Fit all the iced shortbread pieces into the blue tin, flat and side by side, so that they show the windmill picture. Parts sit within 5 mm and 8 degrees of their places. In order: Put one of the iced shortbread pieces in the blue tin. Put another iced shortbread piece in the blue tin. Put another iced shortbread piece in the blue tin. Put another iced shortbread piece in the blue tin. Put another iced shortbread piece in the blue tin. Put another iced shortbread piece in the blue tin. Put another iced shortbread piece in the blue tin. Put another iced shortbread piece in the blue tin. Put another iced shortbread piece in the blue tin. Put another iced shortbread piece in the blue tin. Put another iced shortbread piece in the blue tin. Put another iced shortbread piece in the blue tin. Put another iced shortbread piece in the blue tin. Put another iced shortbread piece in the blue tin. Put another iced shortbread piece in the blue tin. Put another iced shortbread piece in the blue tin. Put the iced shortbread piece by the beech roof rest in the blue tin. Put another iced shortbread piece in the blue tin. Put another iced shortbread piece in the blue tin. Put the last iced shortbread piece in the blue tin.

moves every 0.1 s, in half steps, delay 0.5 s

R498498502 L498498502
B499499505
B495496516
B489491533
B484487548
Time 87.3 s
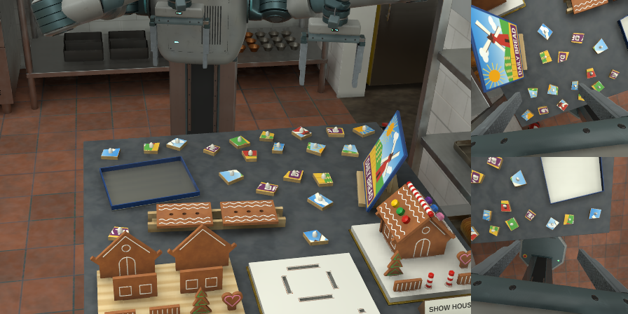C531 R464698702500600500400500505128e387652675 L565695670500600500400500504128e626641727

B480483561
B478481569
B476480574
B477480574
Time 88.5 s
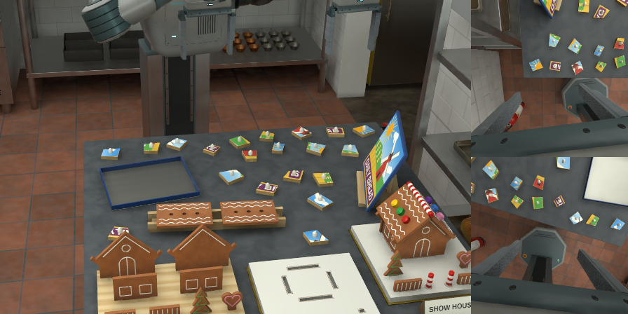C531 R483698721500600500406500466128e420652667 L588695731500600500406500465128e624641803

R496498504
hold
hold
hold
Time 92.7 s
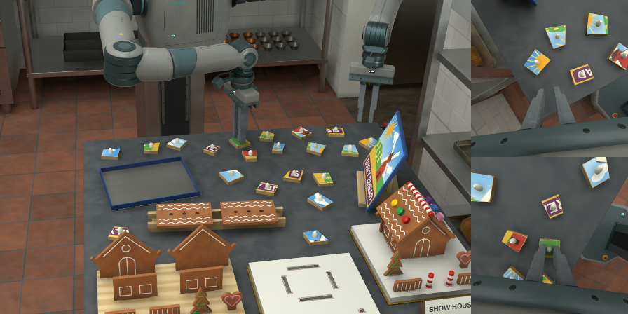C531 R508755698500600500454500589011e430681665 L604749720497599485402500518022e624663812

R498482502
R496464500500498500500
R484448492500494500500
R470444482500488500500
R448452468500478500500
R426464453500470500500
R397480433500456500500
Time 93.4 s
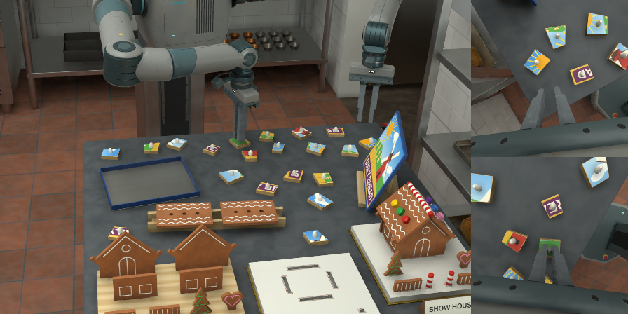C531 R508754698500600500454500589011e430681665 L604749720497599485402500518022e624663812

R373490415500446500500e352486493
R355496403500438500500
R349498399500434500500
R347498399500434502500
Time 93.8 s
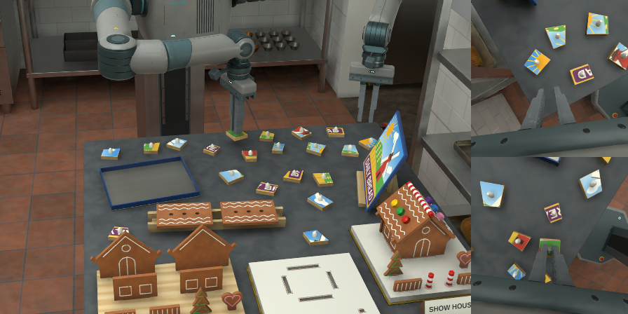C531 R504746695500600500449500586011e425675664 L604749720497599485402500518022e624663812

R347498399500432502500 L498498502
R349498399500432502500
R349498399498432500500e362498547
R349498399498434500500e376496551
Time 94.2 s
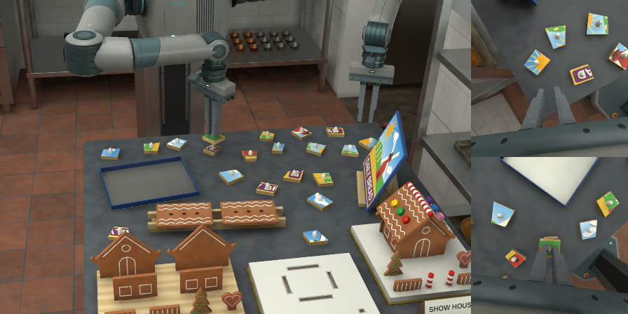C531 R485744682500600500427500568011e402673663 L604749720497599485402500518022e624663812

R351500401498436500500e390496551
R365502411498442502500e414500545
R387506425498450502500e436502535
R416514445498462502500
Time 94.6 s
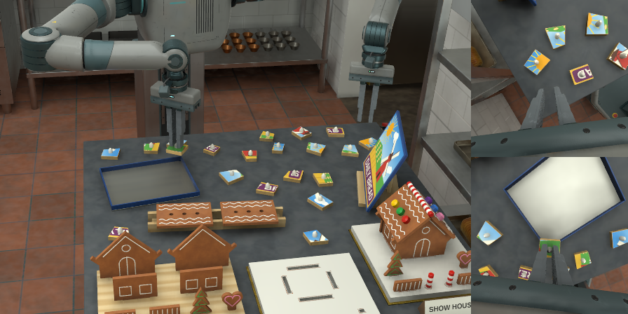C531 R460743665500600500406500535011e375673668 L604749720497599485402500518022e624663812

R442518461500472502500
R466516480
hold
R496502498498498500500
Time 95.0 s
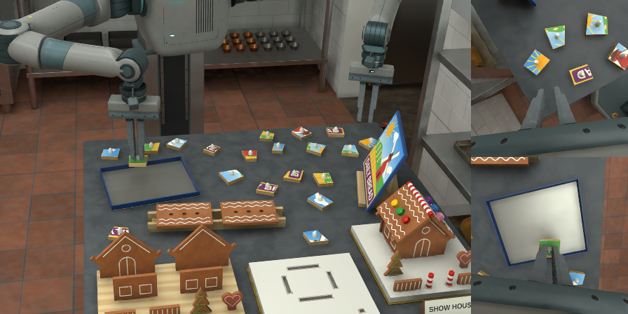C531 R435744648501600500400501499011e355673676 L604748720497599485402500518022e624662812

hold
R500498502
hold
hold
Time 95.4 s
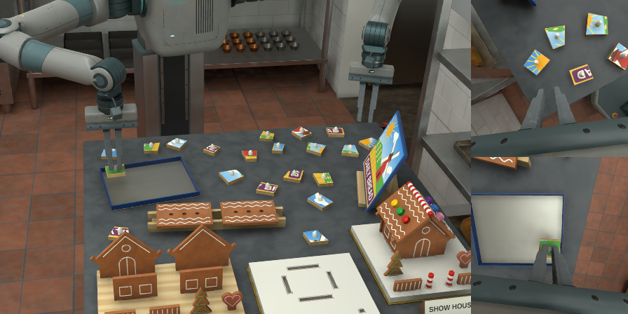C531 R424746640500600501402500481011e349674680 L604748720497599485402500518022e624663812

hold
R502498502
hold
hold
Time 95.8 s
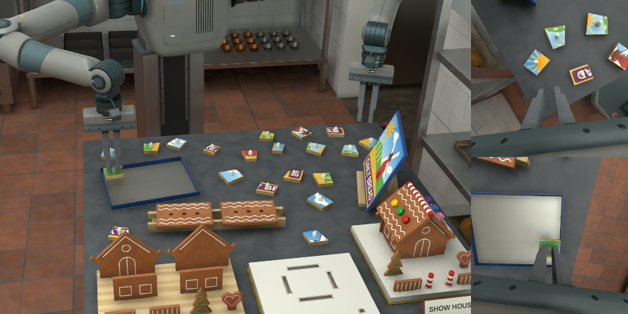C531 R423747640500600500402500480011e348674680 L604748720497599485402500518022e624663812

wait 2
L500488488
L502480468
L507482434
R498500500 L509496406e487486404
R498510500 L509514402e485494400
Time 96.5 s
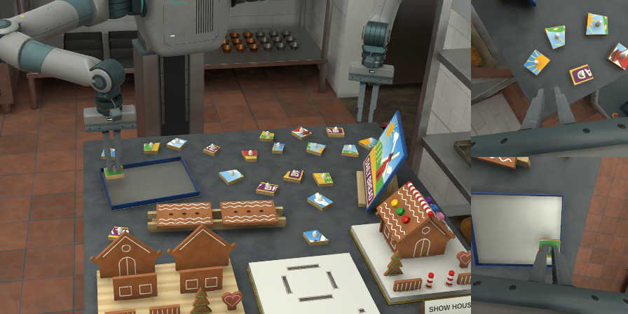C531 R424747640500600500402500480011e348674680 L604748720497599485402500518022e624663812

R498520500 L507526418e485502414
R498530502 L502532452e489508442
R498530504 L500532478
R498526502 L500528496
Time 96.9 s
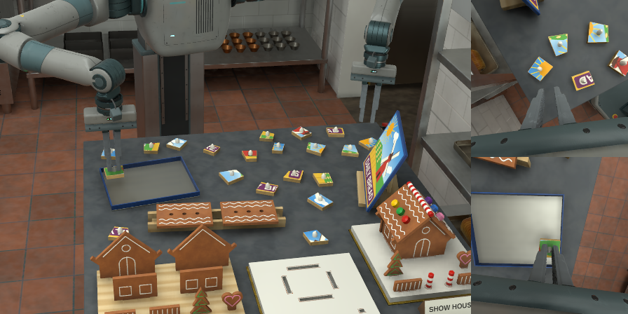C531 R424747640500600500402500480011e349674680 L605746714497599485402500518022e624662808

R496518500 L500522502
L500514502
R496504500500500500511 L500508502500500500488
hold
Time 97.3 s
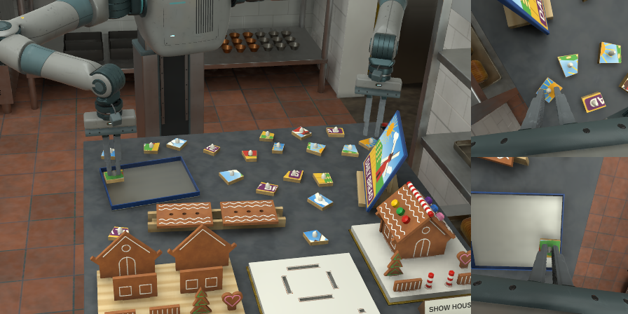C531 R423751640500600500402500480011e349675680 L606751701497599485402500518022e622661793

R498500502
L500500502500500500497
R500496502 L500496502
R500480502 L500480502
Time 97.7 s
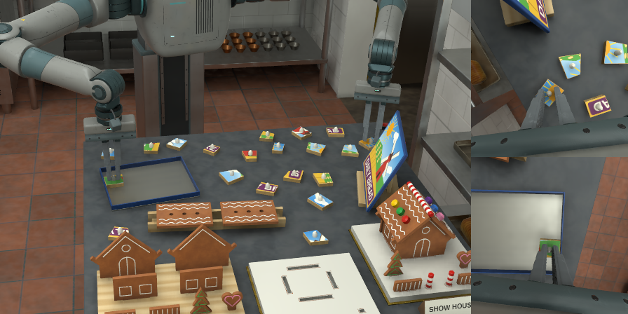C531 R423754640500600500402500480012e349677680 L606755701497599485402500518019e621663791

R500462504500502500500 L498462502
R504454510500510500500 L486448496
R508458520500520500500 L472446490
R514472534500534500500 L450454478500502500500
R520484548500548500500 L430464465500504500500e482476448
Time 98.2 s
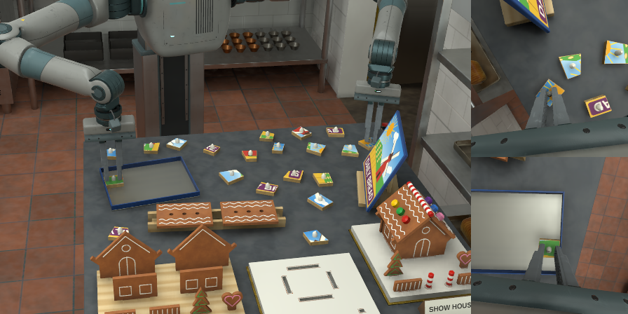C531 R423754640500600500402500480022e348677680 L606755701497599485402500518011e621663791

R527492568500568500500 L400478449500506500500e475478426
R535496584500586500500 L375486437500508500500e463480400
R539498596500596500500 L357494429500508500500e453486386
R541498598502602498500 L349498425498510500500e443488377
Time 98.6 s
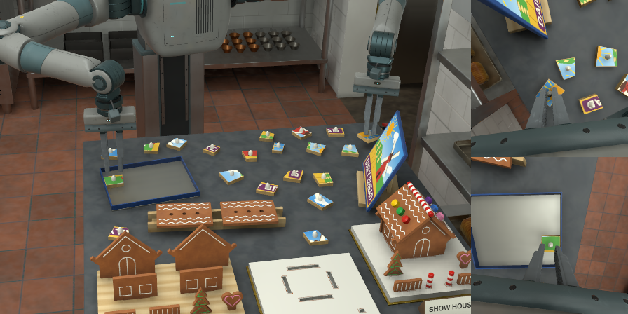C531 R424747641500600500401500486022e348675680 L604747699497599485402500518011e621660792

R541498600502602498500 L347498425498510500500e435488377
R543498600502604498500 L347498425498510500500
R543498600502602500500e536502478 L347498425500508500500
R541500596502600500500e542500476 L347500425500508500500
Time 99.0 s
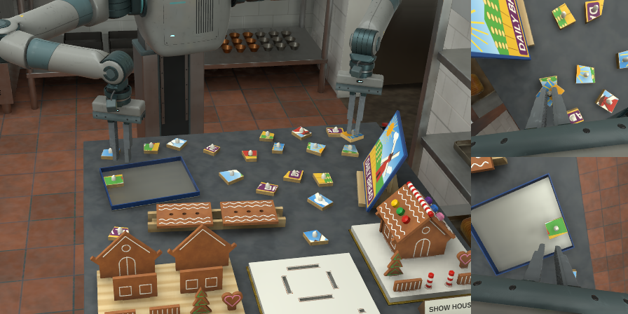C531 R429746652500600499403500526022e348674680 L587743691497599485402500521011e618657781

R535502582502586500500 L347498425500508502500
R529508568500570500500 L347498425498508502500e395506389
R522512552500554498500 L349498427498508502500e389508395
R518516542500542498500 L349496425498510500500e381508401
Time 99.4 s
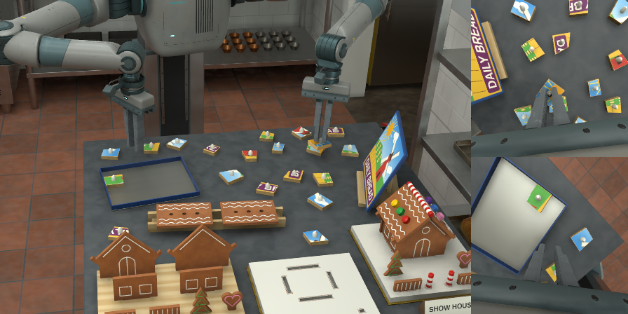C531 R436746669500600499434500575022e351675679 L562743678496599485404500526011e608654761

R510512528502526498500 L349496425498510500500e375514407
L349498425498510500500e367518413
L349498425498508502500e363524421
L349498425498508500500e353526429
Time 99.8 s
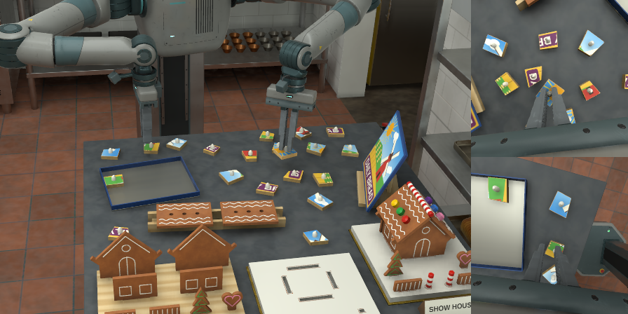C531 R441747682500600499476500597022e357675675 L536744664495599486405500531011e592654741

R502498502500500500500 L349496425498508500500e345532437
L353498429498508500500e336534445
L369500437498508502500
L392504447498506500500
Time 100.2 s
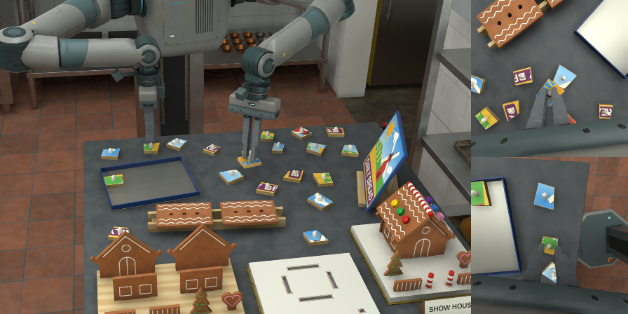C531 R443749686500600500491500600022e359676674 L511744651495599486407500536011e571655725

L422512461498506500500
L446518472
L470514486
hold
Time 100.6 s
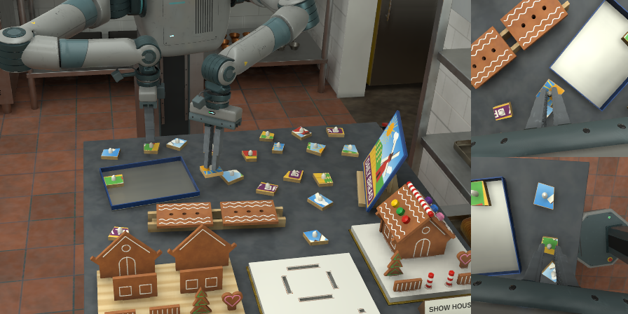C531 R443749686500600500491500600022e359676674 L486744638494599487408500540011e546660714

hold
L502498502
hold
hold
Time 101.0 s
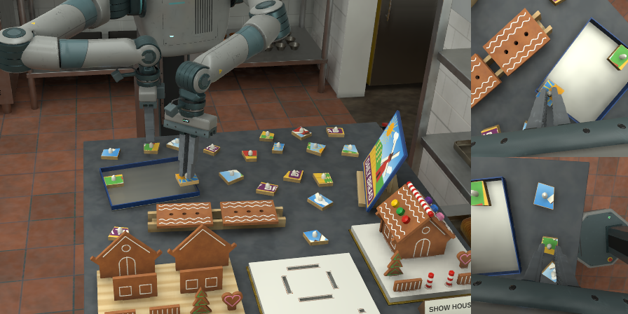C531 R443749686500600500491500600022e360677674 L472746631494599487410500543011e526666710

L504500502
L506502502
R502506502 L508510502
R502514502 L506518504
R502522502 L502526504
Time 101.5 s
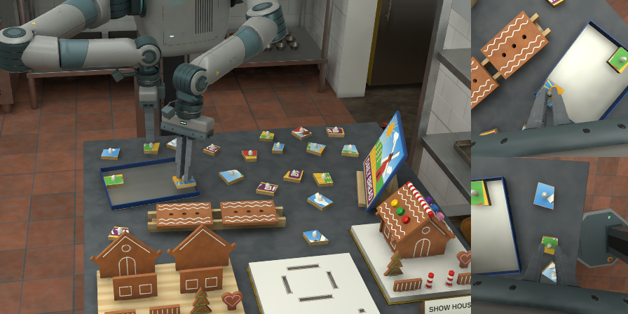C531 R443749686500600500491500600022e360677674 L471747631494599486410500543011e524667710

R500524502 L502528504
R500522502 L502524502
R500518502 L506518500
hold
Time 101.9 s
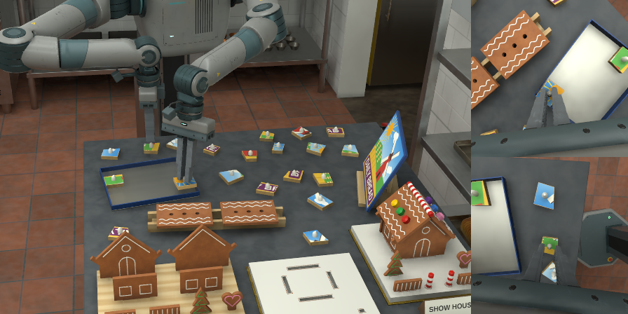C531 R443749686500600500491500600022e360677674 L471747631494599486410500543011e524668710

R502506504500500500488 L504504502498500500511
hold
hold
R500500502500500500497
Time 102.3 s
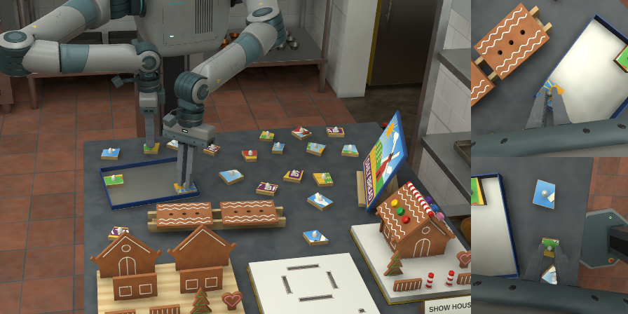C531 R443754686500600500491500600022e360679674 L472753631494599486410500543011e524671709

hold
hold
R500496502 L500494502
R500480502 L500480502
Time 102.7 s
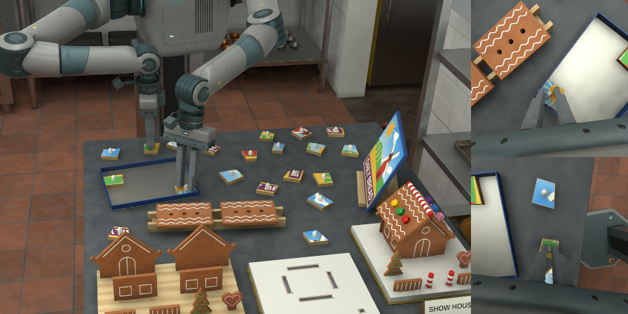C531 R443755686500600500491500600011e360680674 L472754630494599486410500543022e524672709

R500464500498498502500 L502462504e496478500
R502452492498486500500 L512452510e510468500
R502452484500472500500 L526456520502500500500
R502456472500458500500 L554470538
R502464466500450502500 L580484557504500500500
R502474458500440502500 L609492573506500498500e626468527
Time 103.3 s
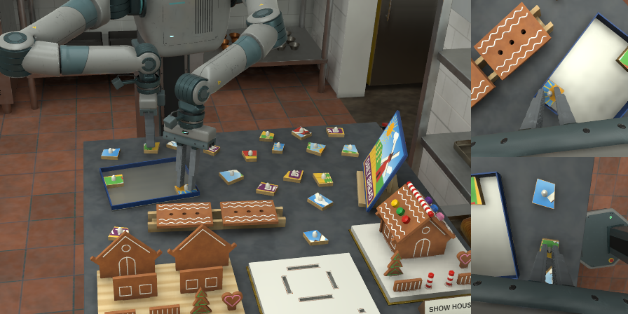C531 R443754686500600500491500600011e360680674 L472753630494599486410501543022e524671709

R502484452500430500500 L627496587506500498500
R500492444500418500500 L637498593508500498500
R501496436498410500500e498494500 L639498597508500498500e640478555
R501498432498404500500e504494498 L639498597508500496500e631478563
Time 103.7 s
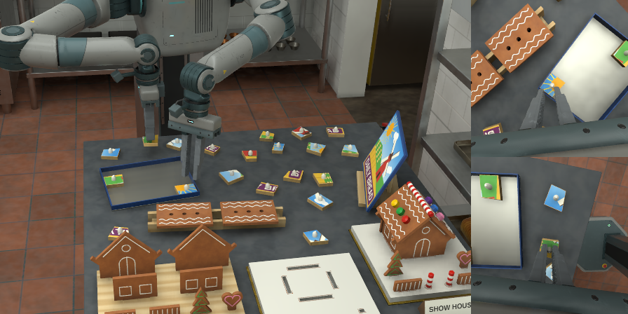C531 R443746682500600500475500597011e359676674 L477746634494599486410501543022e530666710

R503498430498402500500e506494496 L641498597508500496500e625480569
R501496432498402500500 L641500597508498496500e621488575
R501498432498402500500 L641498597508498496500e615488581
R501498434498406500500 L641498597508500496500e609494585
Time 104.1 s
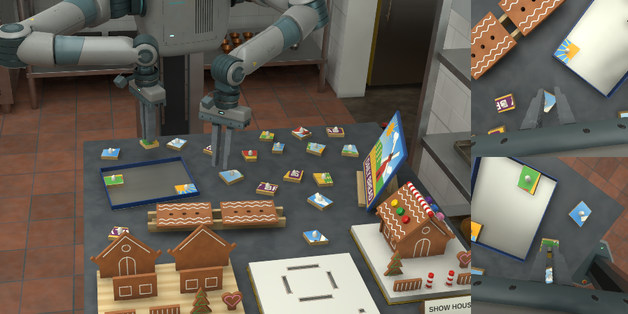C531 R443744674500600501438499579011e359674674 L498746647495599489410500543022e553660716

R501500438498410500500 L643500597508500496500e603494591
R500506446498422500500 L641500595508500498500e597496595
R500512454498432500500 L639500593508500498500
R500516464498446502500 L623502585508500498500
